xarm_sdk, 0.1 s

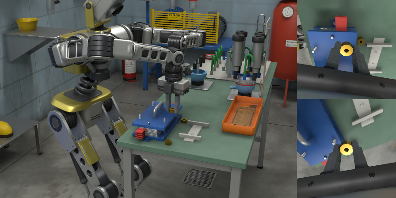R 445 -32 108, 0 0 -100, 100 8 0, 24. L 345 138 114, 0 0 -100, 100 8 0, 24. Base. Camera 1244 -1231 708, -57 74 -36, 80 61 0
right.set_servo_cartesian([444.6, -31.8, 108.1, -179.8, 0.0, 94.8])
right.set_gripper_position(184)
left.set_servo_cartesian([344.6, 137.9, 114.1, 179.8, 0.0, 94.5])
left.set_gripper_position(184)
base.move(0.0, 0.0, 0.0)

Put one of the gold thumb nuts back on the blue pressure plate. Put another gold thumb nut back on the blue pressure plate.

right.set_servo_cartesian([437.1, -33.4, 112.9, -179.8, 0.0, 120.8])
right.set_gripper_position(2)
left.set_servo_cartesian([320.4, 118.3, 114.4, 179.8, -0.1, 120.5])
left.set_gripper_position(0)
